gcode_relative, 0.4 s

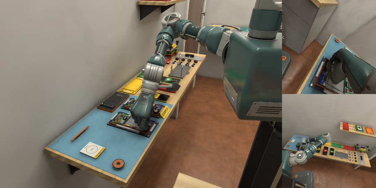R 375 -53 817, 1 -1 -100, 34 94 0, 0, tips 17 41 106, 19 50 107, 7 45 62, -10 43 55, -22 43 50. Base. Camera 332 595 1325, 8 -87 -48, -100 -9 0

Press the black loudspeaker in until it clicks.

G91 G1 X0.4 Y-0.5 Z-0.6
M100 (thumb) -1.8 -16.2 9.5
M100 (index) -2.7 14.3 9.4
M100 (middle) 0.0 1.0 -0.3
M100 (ring) 0.7 1.2 -0.6
M100 (little) -0.5 -0.8 -0.3
